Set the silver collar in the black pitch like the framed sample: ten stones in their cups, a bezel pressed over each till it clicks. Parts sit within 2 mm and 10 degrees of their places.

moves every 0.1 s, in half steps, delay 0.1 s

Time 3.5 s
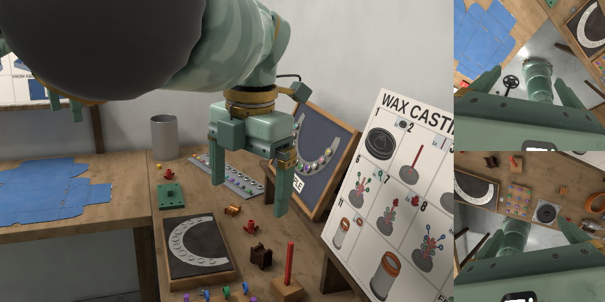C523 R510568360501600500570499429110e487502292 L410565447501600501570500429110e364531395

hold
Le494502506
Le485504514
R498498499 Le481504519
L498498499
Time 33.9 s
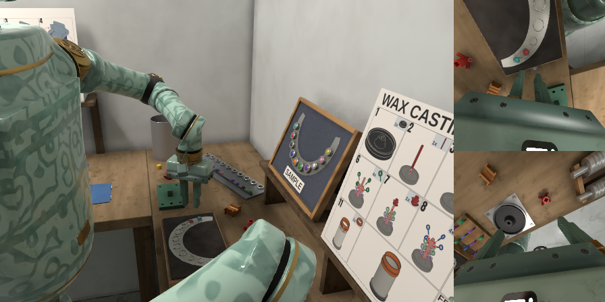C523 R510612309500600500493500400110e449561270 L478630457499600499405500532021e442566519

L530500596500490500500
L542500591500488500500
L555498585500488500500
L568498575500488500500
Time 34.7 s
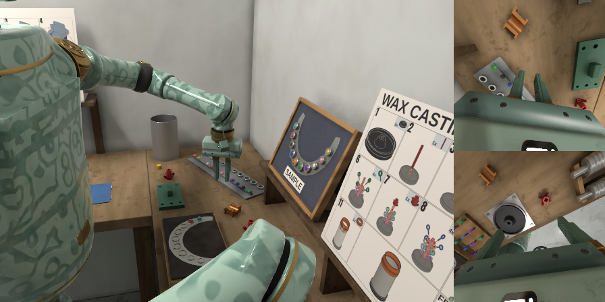C523 R510612309500600499493499400110e449561270 L501631493499600499401500516021e437560524

L563530518501494498500
L539530509
L518522504503498499500
L506510500
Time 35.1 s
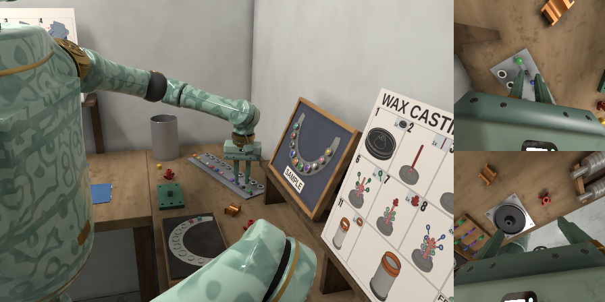C523 R510612309500600499493499400110e449561270 L515637499499600498401500511021e446565517

L501502498
hold
hold
hold
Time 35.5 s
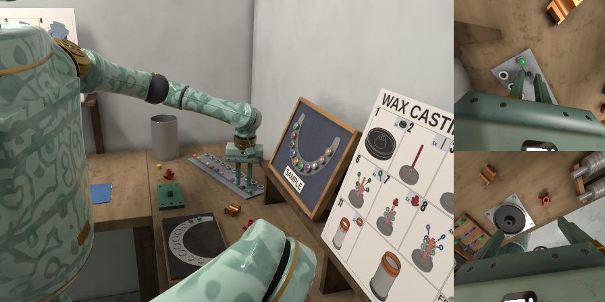C523 R510612309500600499493500400110e449561270 L516638499500600499401500511021e447566516

L500504500
L500510500
L500512500
L500510500
hold
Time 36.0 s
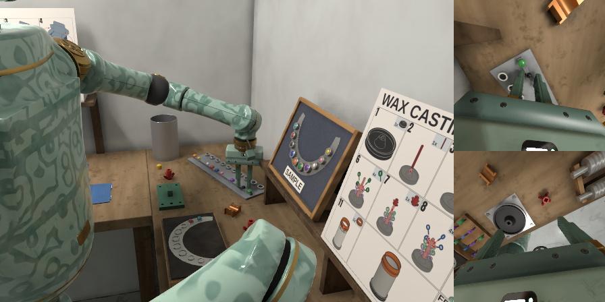C523 R510612309500600499493500400110e449561270 L516640499500600499401500511021e447567516

L500502500
hold
hold
L498498499500500500488
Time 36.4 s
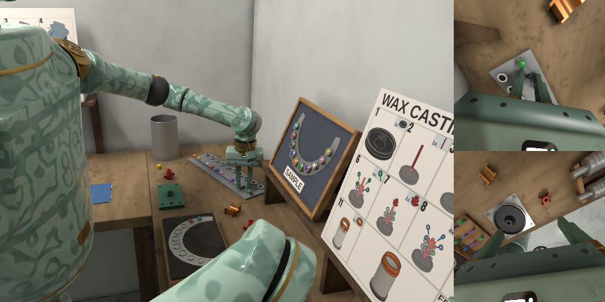C523 R510612309500600499493500400110e449561270 L516641499500600499401500511021e447567516

hold
hold
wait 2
L500494500
L500486500
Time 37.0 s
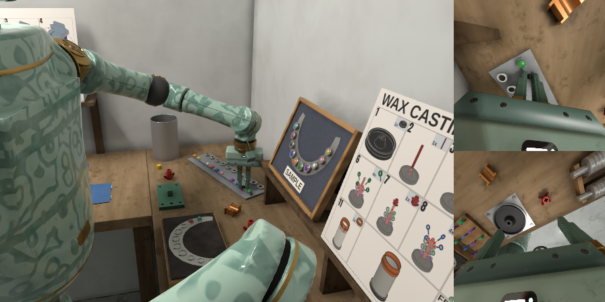C523 R510612309500600499493500400110e449561270 L516641499500600499401500511011e447567516

L500478500
L500474500
hold
L498494499
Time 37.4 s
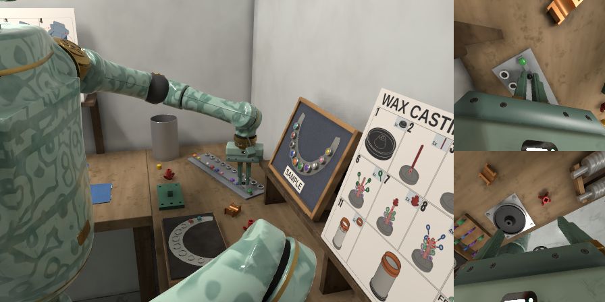C523 R510612309500600499493500400110e449561270 L516637499500600499401500511011e447566517

hold
hold
L482482496
L460468487
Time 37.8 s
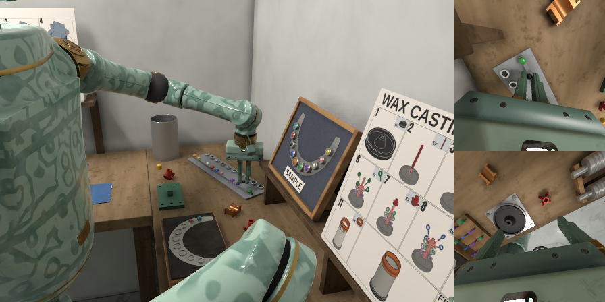C523 R510612309500600499493500400110e449561270 L516636499500600499401500511011e447565517

L434470477
L413480463
L407490451
L408496441
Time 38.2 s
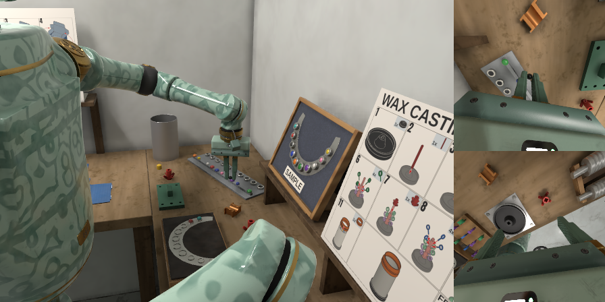C523 R510612309500600500493500400110e449561270 L503630494500600500401500511011e438560523

L413500430
L423500420
L435500410
L446500401
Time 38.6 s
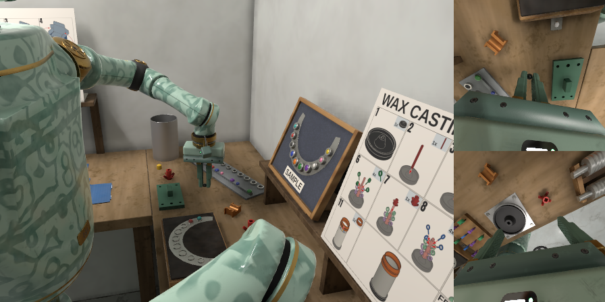C523 R510612309500600500493500400110e449561270 L484630479500600500401500510011e432558526

L460500395
L474500393e562538457
L483502396
L493504403
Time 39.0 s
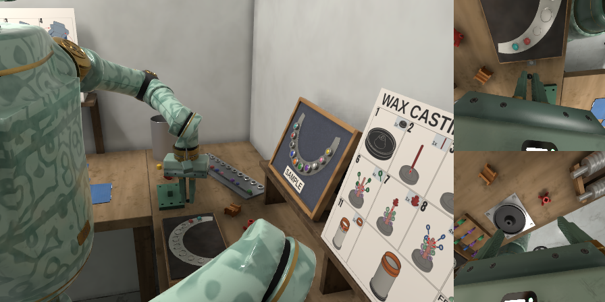C523 R510612309500600499493499400110e449561270 L475630456500600500401500510011e441566520

L498510428
L500514456
L500510479
hold
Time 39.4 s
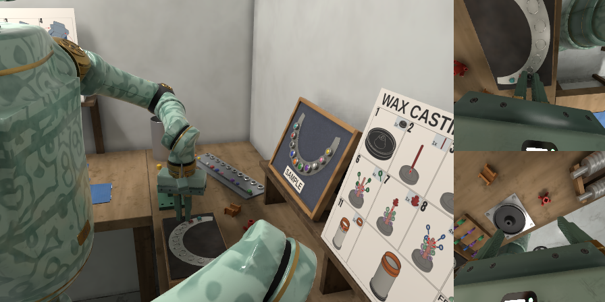C523 R510612309500600499493499400110e449561270 L475632440500600500401500510011e452573509

hold
hold
hold
L500504500
L499510502
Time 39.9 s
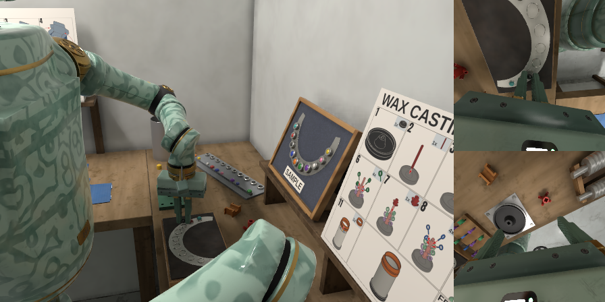C523 R510612309500600500493500400110e449561270 L475632439500600499401500511011e453573508

L499510502
L500508500
L498506499
L498504499
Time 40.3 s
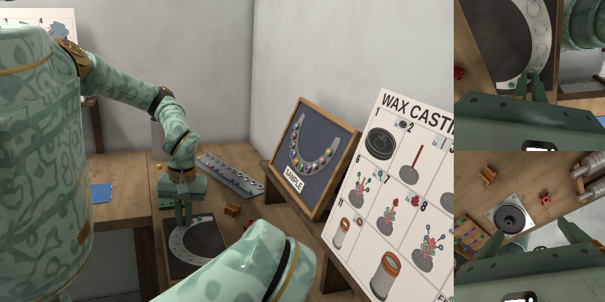C523 R510612309500600499493500400110e449561270 L475635439500600499401500511011e452574508

hold
hold
L500500500500500500506
hold
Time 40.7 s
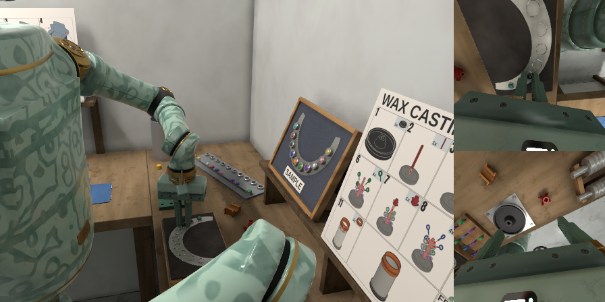C523 R510612309500600499493500400110e449561270 L475635439500600499401500511013e452575508

hold
hold
L498494499
L498486499
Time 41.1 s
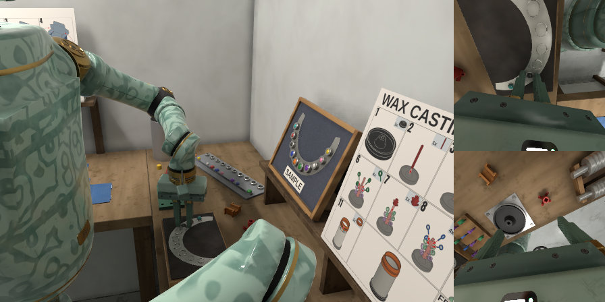C523 R510612309500600499493500400110e449561270 L475635439500600499401500511017e452575508

L503480516500498500500
L509476543500496500500
L515478570500492500508
L519490592500490500500
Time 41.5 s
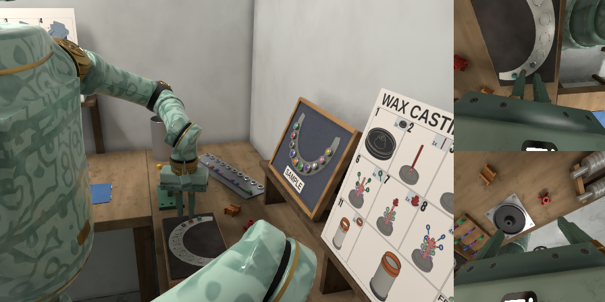C523 R510612309500600500493500400110e449561270 L476630445500600499400500508021e450571512

L522498606500488500500
L524500609500488500500
L522498608500488500500
L522498606500488500500
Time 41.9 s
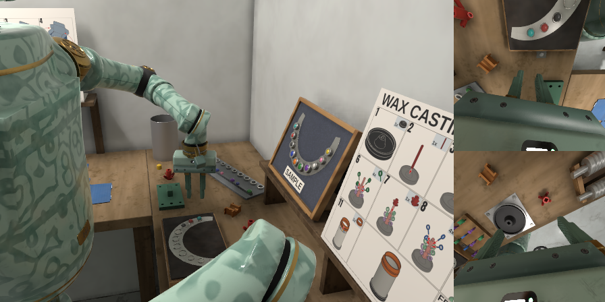C523 R510612309500600500493500400110e449561270 L481630468500600499400500499025e438562523

L522500606501488498500
L522500606501488498500
L524498609500488500500
L524498609502488501500
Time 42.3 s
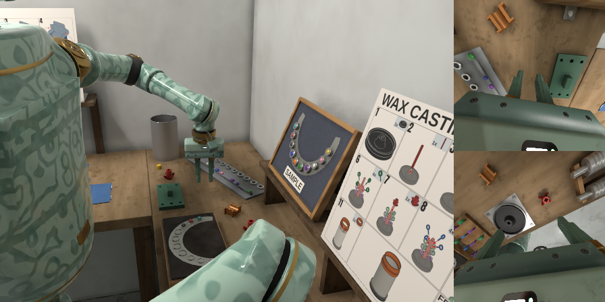C523 R510612309500600500493500400110e449561270 L486630492500600499400500490025e428554528

L522500606502488501500
L521502604501488498500
L522508602501488498500
L520520595502490501500
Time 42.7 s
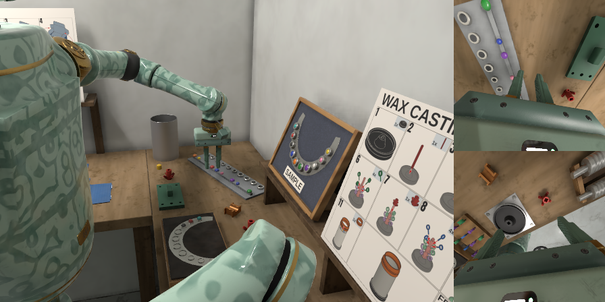C523 R510612309500600500493500400110e449561270 L491630516500600499402500481025e424551530

L516530573502492501500
L509534543
L503528518501498498500
L501512504
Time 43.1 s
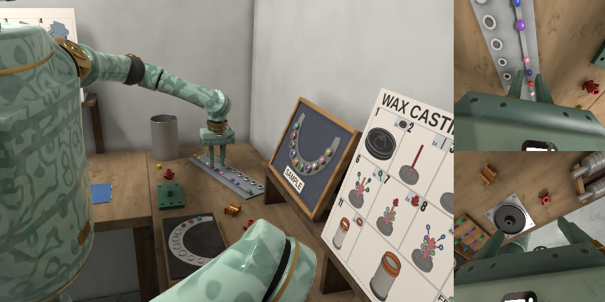C523 R510612309500600499493499400110e449561270 L494637529499600499403499476025e427554529

hold
L501500498
hold
hold
hold
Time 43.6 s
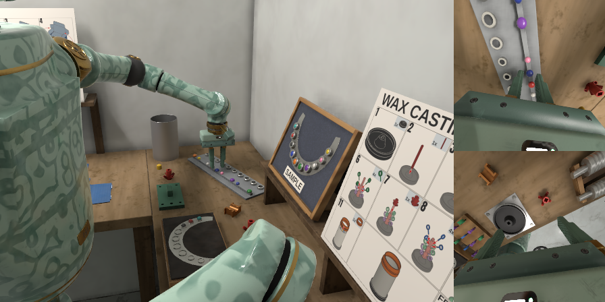C523 R510612309500600499493499400110e449561270 L494638530500600499403500476025e427555529

L498504499
L500510500
L500512500
L498510499
L498506499
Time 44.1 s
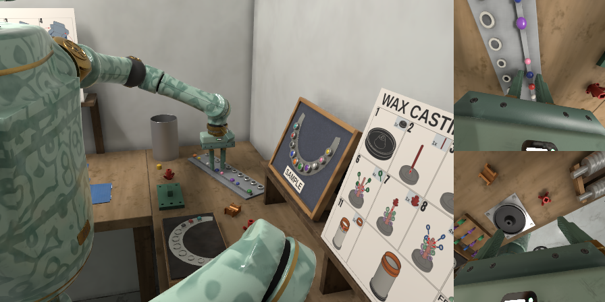C523 R510612309500600499493500400110e449561270 L494640529500600499403500476025e427556528

L500504500
hold
hold
L498498499500500500488
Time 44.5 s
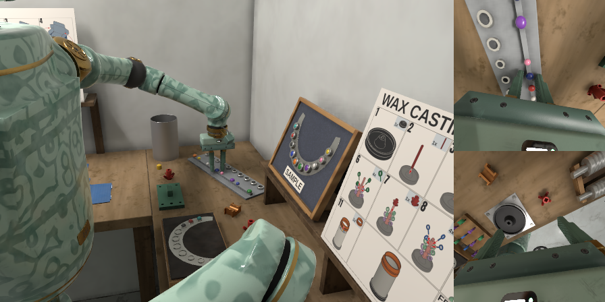C523 R510612309500600499493500400110e449561270 L494641530500600499403500476025e428557528

hold
hold
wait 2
L500494500
L500486500
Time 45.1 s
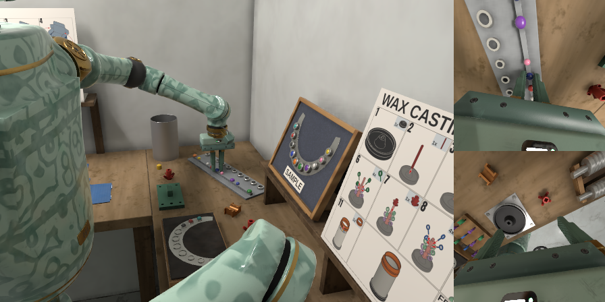C523 R510612309500600499493500400110e449561270 L494641529500600499403500476015e428557528

L500478500
L500472500
L500480500
hold
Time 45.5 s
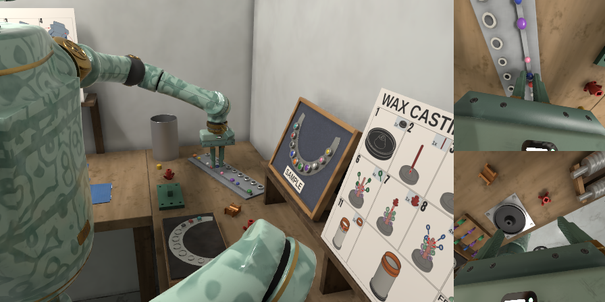C523 R510612309500600499493499400110e449561270 L494637530500600499403500476015e427555529

hold
hold
L495484484
L490468465
L484468438
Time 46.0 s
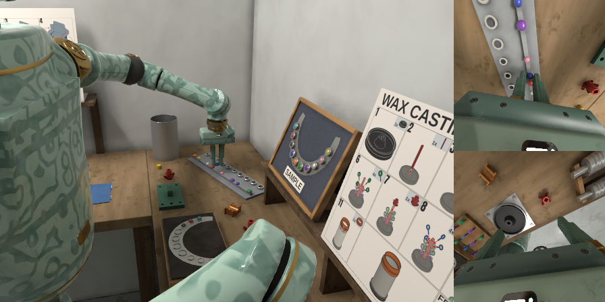C523 R510612309500600499493499400110e449561270 L494635528500600499403500476015e426554529

L480480414
L475492402
L474500397
L474500397
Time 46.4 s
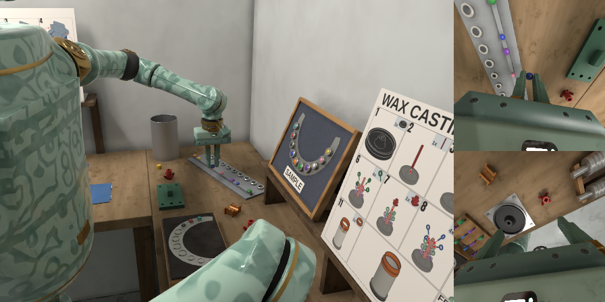C523 R510612309500600499493499400110e449561270 L490630511500600499403500476015e424551530

L475500395
L475500395
L475500395
L476500398e540526481
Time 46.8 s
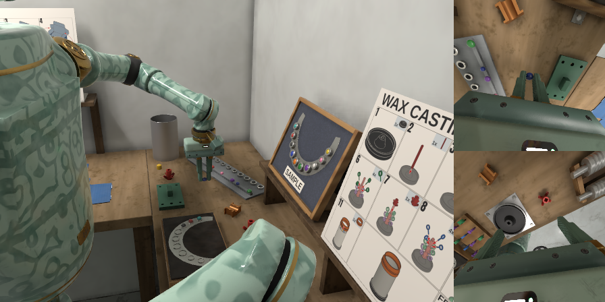C523 R510612309500600499493499400110e449561270 L485630488500600499403500476015e427555528

L476500398
L475500395
L475500395
L476500398
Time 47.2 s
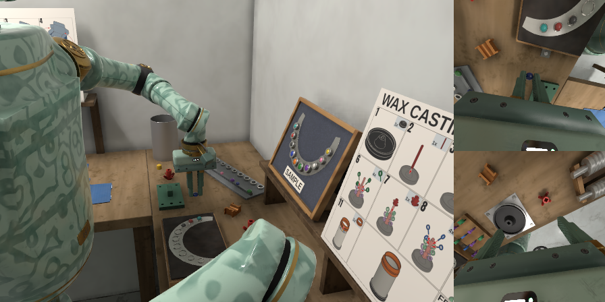C523 R510612309500600499493499400110e449561270 L479630465500600499403500476015e437562523

L476500400
L476500404
L478504411
L484510434
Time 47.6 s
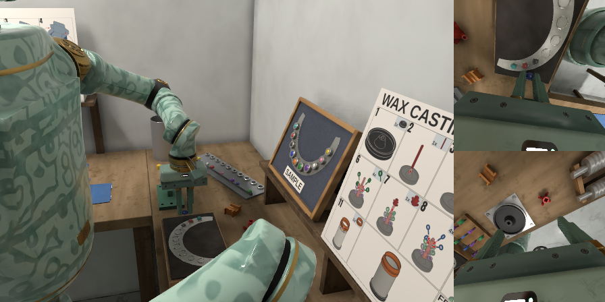C523 R510612309500600499493499400110e449561270 L475630443500600499403500476015e450571512

L490514461
L493510483
hold
hold
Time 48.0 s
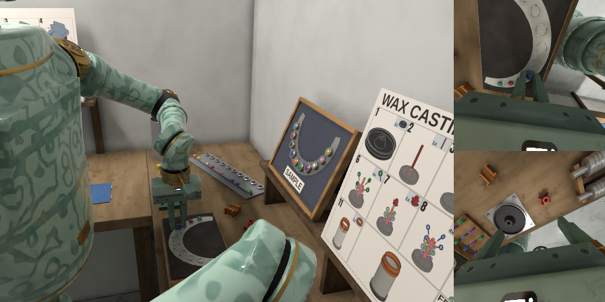C523 R510612309500600499493499400110e449561270 L472632433500600499403500476015e456576504

hold
hold
L500504500
L500510500
L500510500
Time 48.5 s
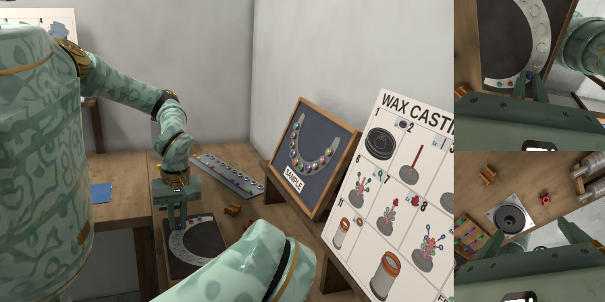C523 R510612309500600500493500400110e449561270 L472633433500600499403500476015e455576504

L498506499
L497504501
L499504502
L500502500
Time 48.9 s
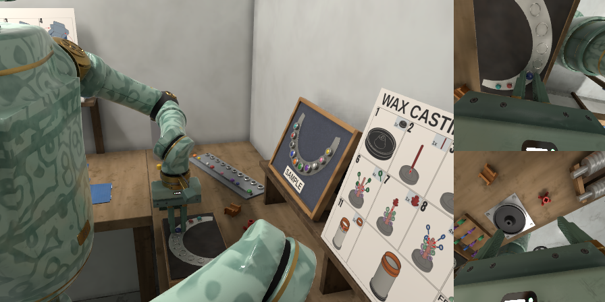C523 R510612309500600500493500400110e449561270 L472635433500600499403500476015e455577504

hold
hold
L500500500500500500506
hold
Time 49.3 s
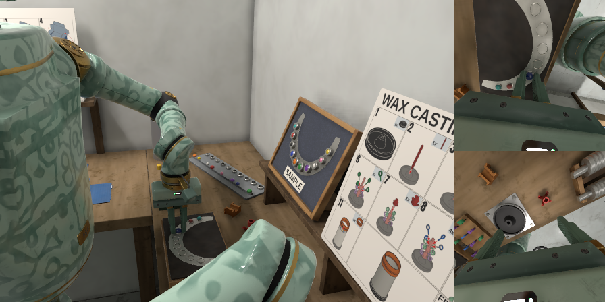C523 R510612309500600499493500400110e449561270 L472635433500600499403500476019e455577504

L498498499
L498490499
L501482504
L506476527502500501500
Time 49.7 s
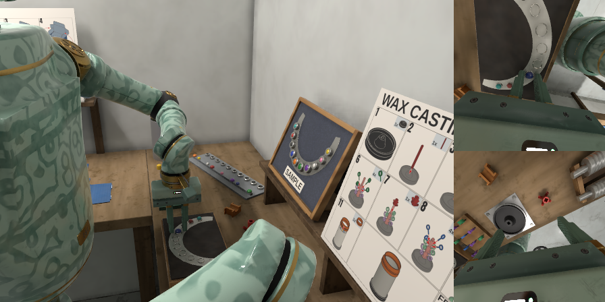C523 R510612309500600499493500400110e449561270 L472634433500600499403500476021e455577504

L511476552504502501504
L515484576506504500500
L519494592508504501500
L517498598508504502500
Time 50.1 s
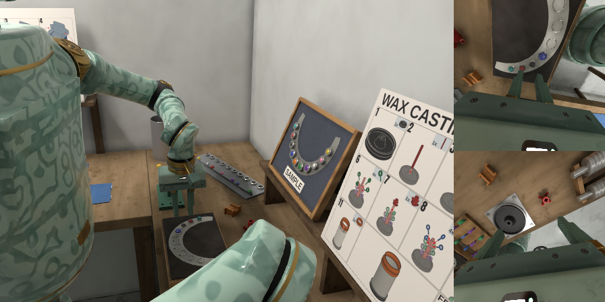C523 R510612309500600500493500400110e449561270 L475630446500600502402500478025e451570511

L516500600508504502500
L514500601508504501500
L512500600510504501500
L510500600510502501500
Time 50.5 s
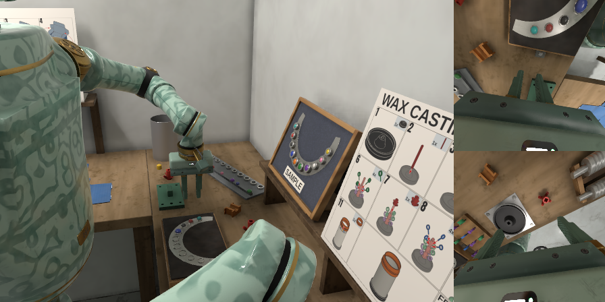C523 R510612309500600500493500400110e449561270 L478630468498600508402500481025e440563522

L507498601508502501500
L505498602508504501500
L503498602508504501500
L502498599508504501500
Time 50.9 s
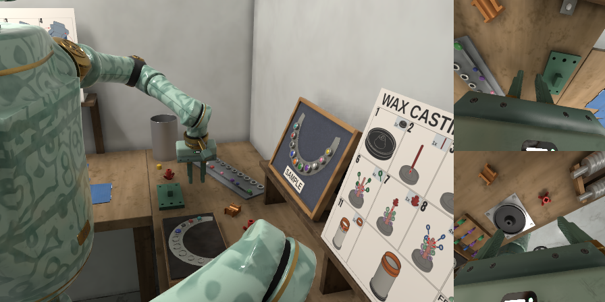C523 R510612309500600500493500400110e449561270 L480630491498599514401500483025e429555528

L499500601510504501500
L498500602510504501500
L497498600508504501500
L493498601508504501500
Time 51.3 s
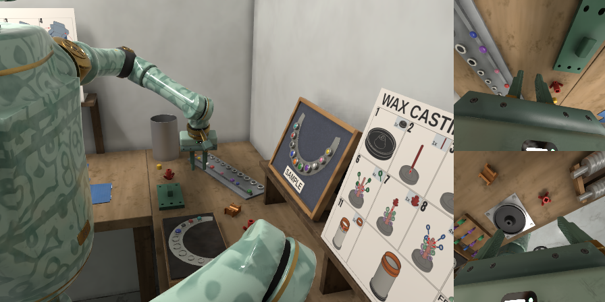C523 R510612309500600500493500400110e449561270 L479630513497598521401500487025e421549531

L491498600508504501500
L489498599508504501500
L486498601508504501500
L484502600508504501500
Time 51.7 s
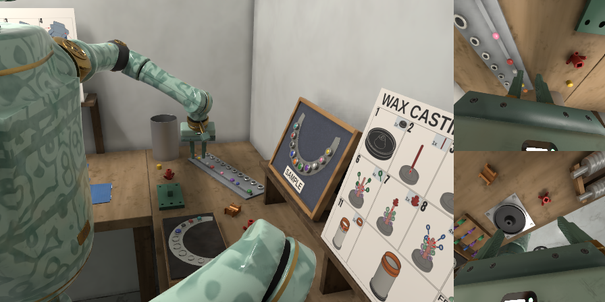C523 R510612309500600500493500400110e449561270 L477630535497596526401500490025e416544532

L484506596508504501500
L484516589508504501500
L484526577507502498500
L490532549504502499500
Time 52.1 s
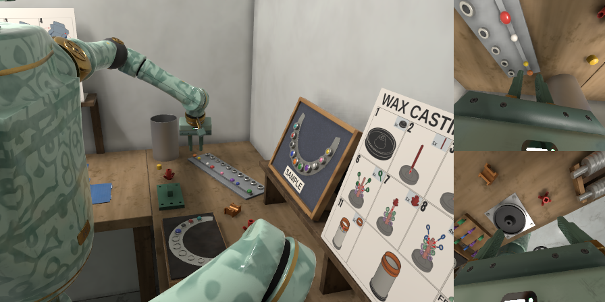C523 R510612309500600500493500400110e449561270 L474633556497595531400499493025e413543532

L494530525
L498518508503500499500
hold
hold
